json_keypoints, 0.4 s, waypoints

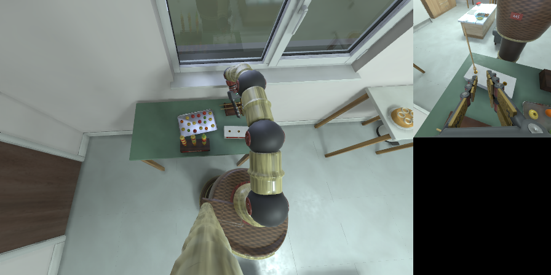R 597 60 169, -60 -45 -66, -59 80 -1, 24. Base. Camera 37 205 1083, 35 6 -93, 18 -98 0
{"arm": {"points": [668.9, 114.2, 248.1, 609.9, 42.6, 168.9, 583.8, 78.0, 168.5]}, "base": [0.0, 0.0, 0.000]}

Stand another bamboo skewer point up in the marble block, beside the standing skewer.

{"arm": {"points": [690.6, 88.3, 267.3, 631.7, 53.2, 166.5, 622.7, 96.2, 166.3]}}
